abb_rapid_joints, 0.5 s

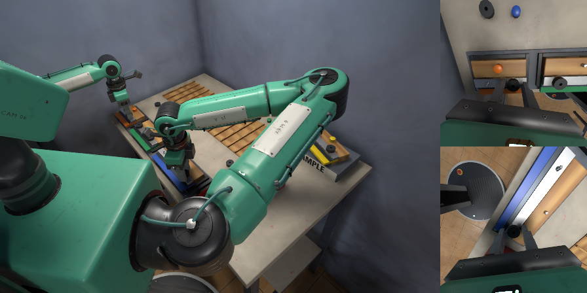R joints 103 33 -100 135 -85 81 6, 367 -90 56, 0 0 -100, 100 6 0, 36. L joints 90 43 -88 90 90 -92 -5, 648 247 56, 0 0 -100, -79 -62 0, 36. Torso joints 547. Base. Camera -114 -359 652, 70 21 -68, 21 -97 -9
T_ROB_R: MoveAbsJ [102.6,33.4,-100.0,134.9,-84.8,80.6,6.5], vmax, fine, tool0;
T_ROB_R: g_MoveTo 35.8;
T_ROB_L: MoveAbsJ [89.8,42.6,-87.6,89.9,89.9,-91.9,-4.6], vmax, fine, tool0;
T_ROB_L: g_MoveTo 36.4;
Set_torso [547.1];
Set_base [0.0,0.0,0.0];

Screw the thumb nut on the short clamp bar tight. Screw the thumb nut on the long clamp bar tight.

T_ROB_R: MoveAbsJ [100.2,33.6,-97.8,134.9,-85.6,82.6,-60.2], vmax, fine, tool0;
T_ROB_L: MoveAbsJ [89.4,42.5,-87.3,89.8,89.7,-92.1,61.8], vmax, fine, tool0;
Set_torso [548.0];
Set_base [0.1,-0.1,0.0];
